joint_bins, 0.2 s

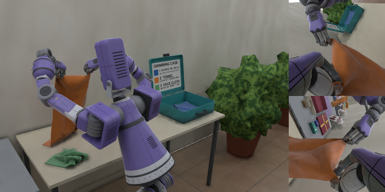R joints 126 59 -57 101 88 -72 -40, 565 -235 477, 69 -19 -70, 32 94 7, 0, tips 18 44 122, 23 57 126, 3 56 125, -12 51 121. L joints 130 12 -56 52 98 -82 -65, 625 -23 478, 50 -14 -85, 20 98 -5, 2, tips 16 -43 122, 21 -60 125, 4 -60 125, -13 -56 122. Torso joints 426. Base. Camera -730 958 922, 53 -78 -33, -82 -57 3

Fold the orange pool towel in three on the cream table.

135 124 131 122 127 124 124 0 128 128 128 128 128 128 128 128 128 128 128 128 139 125 122 117 134 130 124 0 128 128 128 128 128 128 128 128 128 128 128 128 129 128 128 128
